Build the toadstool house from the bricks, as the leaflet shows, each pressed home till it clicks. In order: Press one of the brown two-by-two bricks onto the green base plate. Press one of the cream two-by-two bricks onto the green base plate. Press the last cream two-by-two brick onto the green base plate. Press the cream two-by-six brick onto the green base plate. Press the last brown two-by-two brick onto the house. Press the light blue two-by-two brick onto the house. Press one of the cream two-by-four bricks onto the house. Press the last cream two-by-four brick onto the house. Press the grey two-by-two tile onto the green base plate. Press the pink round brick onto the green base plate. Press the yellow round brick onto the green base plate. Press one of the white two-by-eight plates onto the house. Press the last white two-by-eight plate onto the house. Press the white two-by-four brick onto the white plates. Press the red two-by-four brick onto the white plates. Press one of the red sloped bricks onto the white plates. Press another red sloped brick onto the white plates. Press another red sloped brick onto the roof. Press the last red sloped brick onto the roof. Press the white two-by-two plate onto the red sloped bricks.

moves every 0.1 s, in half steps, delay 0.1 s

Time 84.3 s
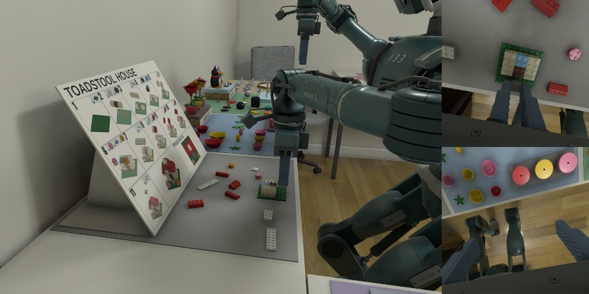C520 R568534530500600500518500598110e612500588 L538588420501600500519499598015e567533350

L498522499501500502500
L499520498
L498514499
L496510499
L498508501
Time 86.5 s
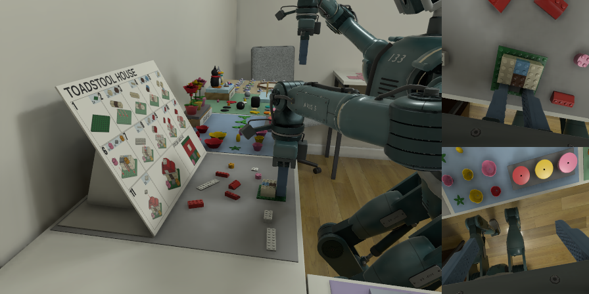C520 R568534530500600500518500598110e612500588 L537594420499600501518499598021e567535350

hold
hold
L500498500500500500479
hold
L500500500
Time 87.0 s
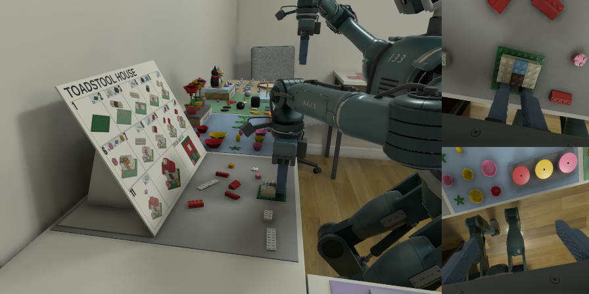C520 R568534530500600500518500598110e612500588 L537593420499600501519499598013e567535350

hold
L500502500
L500510500
L500518500
L500520500
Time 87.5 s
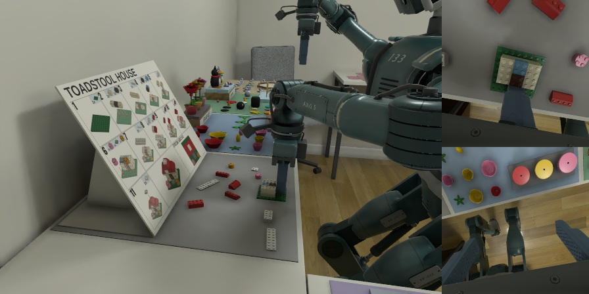C520 R568534530499600500518500598110e612500588 L537594420499600501519499598000e567535350

L500524500e497498503
Le499502502
L502524499
hold
hold
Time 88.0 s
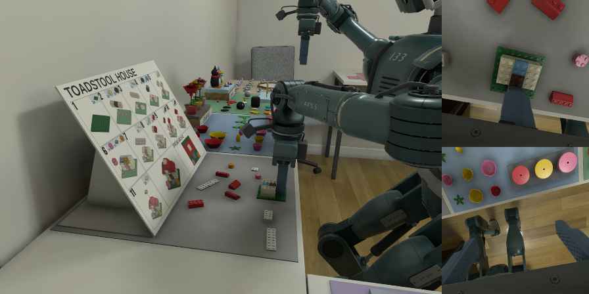C520 R568534531499600500518500598110e612500588 L537594420498600501519499598000e567535350

L500512500
L500498500499500498500
L500476500
L497456505500502500525
L487464528500508500500
L472482556500514500500
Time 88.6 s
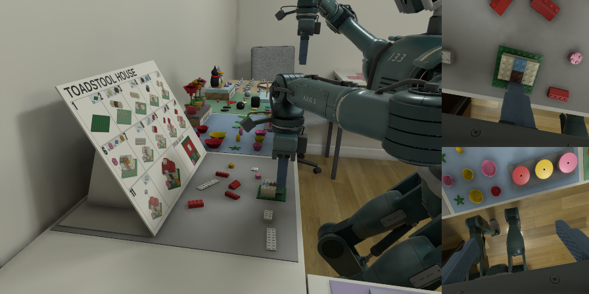C520 R568534530500600500518500598110e612500588 L536589420499600501520499598000e566533351

L463496575500516500500e439490563
L460506582500516500500
L469518567500518500500
L479528543500518500500
L489520520
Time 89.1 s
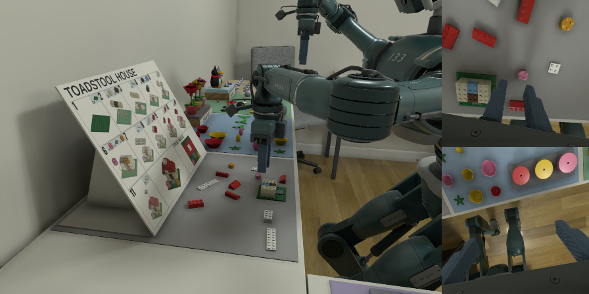C520 R568534530500600500518500598110e612500588 L527589439500600500535500593025e550533369

hold
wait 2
L500500500
hold
L498504499
L496510495
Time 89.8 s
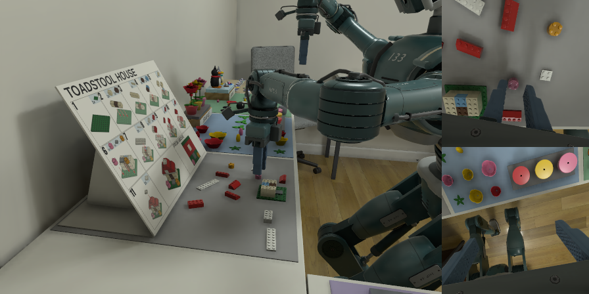C520 R568534530500600500518500598110e612500588 L526591441499600500538500593025e550534369

L496516495
L499516498
L500510500
hold
hold
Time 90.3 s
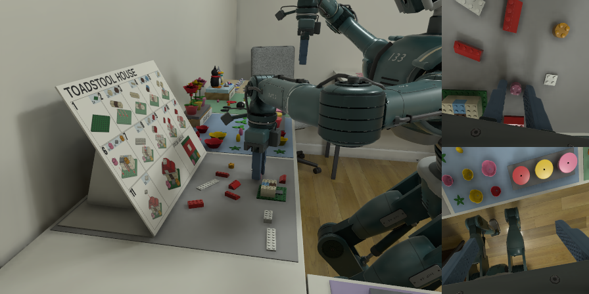C520 R568534530500600500518500598110e612500588 L526594440499600500538500593025e550535369

L500500500501502502475
hold
L500500500500500500500
hold
hold
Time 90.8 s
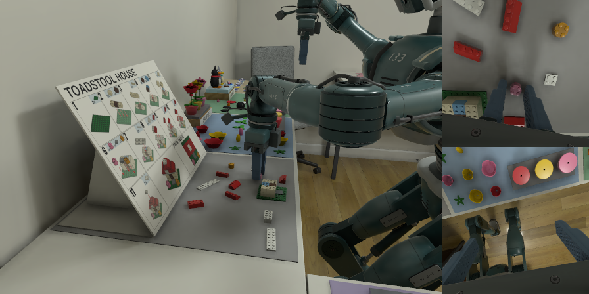C520 R568534530500600500518500598110e612500588 L526594440499600501538500592025e550535369

hold
hold
hold
L500498500
L500482500
L501464498
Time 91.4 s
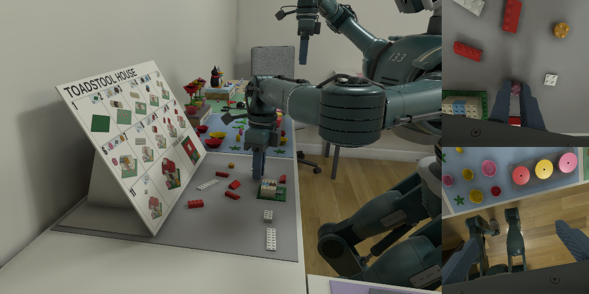C520 R568534530500600500518500598110e612500588 L526594440499600500538500592014e550534369

L506456486500494500500
L512462468500490500500
L522480444500488500500
L529498425500486500500
L531506419499486498500e562496433
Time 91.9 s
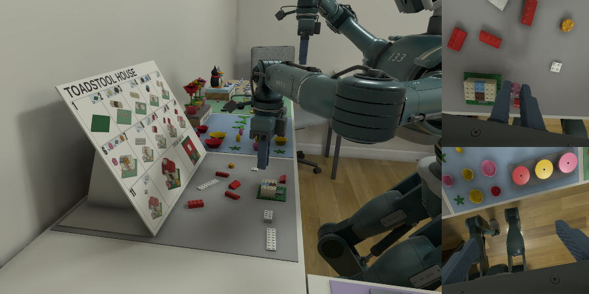C520 R568534530500600500518500598110e612500588 L528585433498600501533500595014e555532362

L532508421499488498500
L527508434500488500500
L521508448500488500500
L511506472
hold
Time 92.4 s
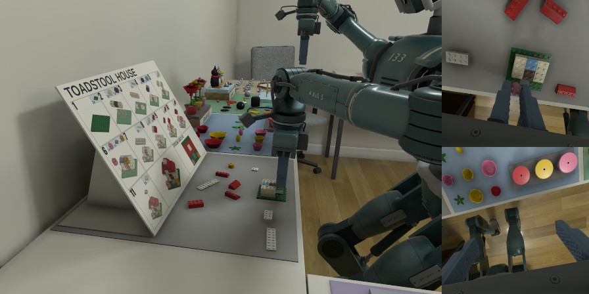C520 R568534530500600500518500598110e612500588 L536587414499600501521499598014e571532347

hold
hold
L500510500
L502520501498498501500
L502524499
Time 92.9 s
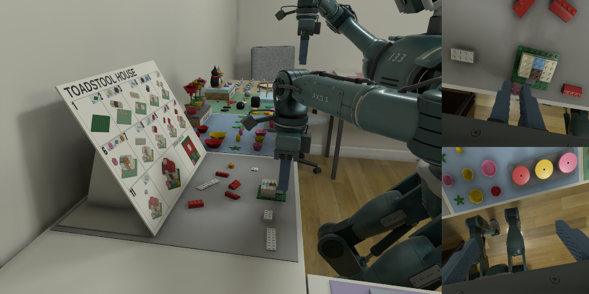C520 R568534530500600500518500598110e612500588 L536588413499600501520499598014e572533346

L500524500500500500500
L499518498
L500510500
L499502504
hold
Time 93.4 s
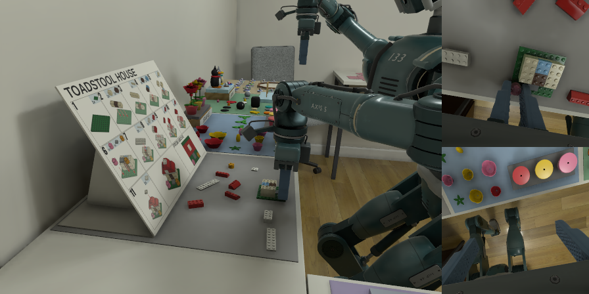C520 R568534530500600500518500598110e612500588 L537593413499600500520500598014e572534346

L500502500
L499502496
L498502501
L499502504
L498502501
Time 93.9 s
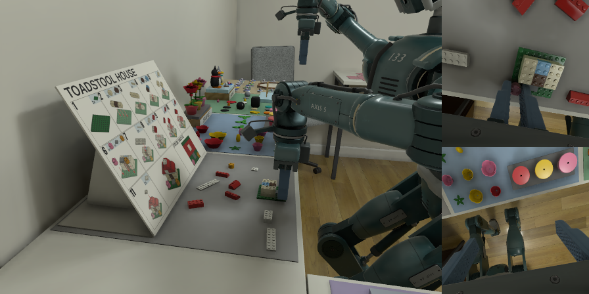C520 R568534530500600500518500598110e612500588 L537593413499600500520500598014e571534347

L497504497
L499510496
L499516496
L499520498
L499522498
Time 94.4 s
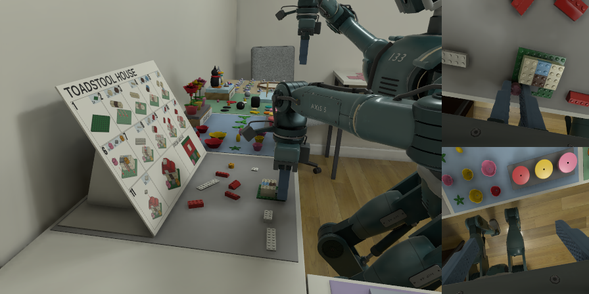C520 R568534531499600500518500598110e612500588 L536594414498600501520500598014e572535346

L499524498
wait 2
L499512496
L499504496499500498510
L499500498499500498507
hold
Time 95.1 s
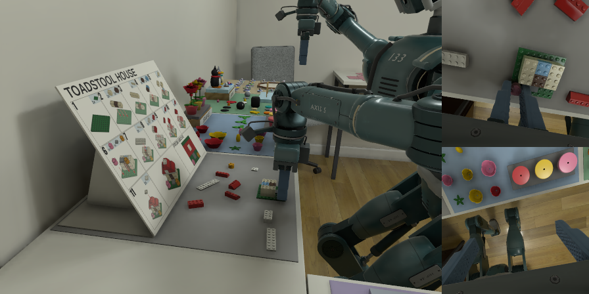C520 R568534531500600500518500598110e612500588 L536594413499600501520500598017e572535346

L500498500
L500496500
L500478500
L497460505498502501504
L481464530500508500500
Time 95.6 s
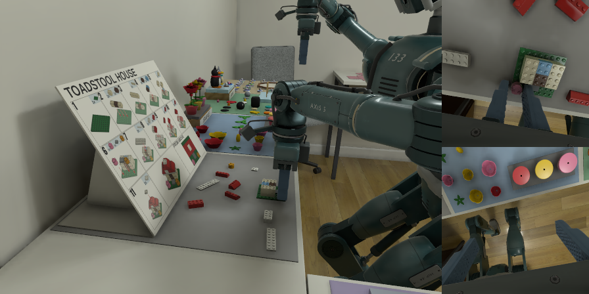C520 R568534530500600500518500598110e612500588 L536590413499600501520500598022e571534347

L462480558500516500500
L451494578500520500500e425490567
L446502590500522500500e424490577
L443506595500522500500
L443506595500520500500
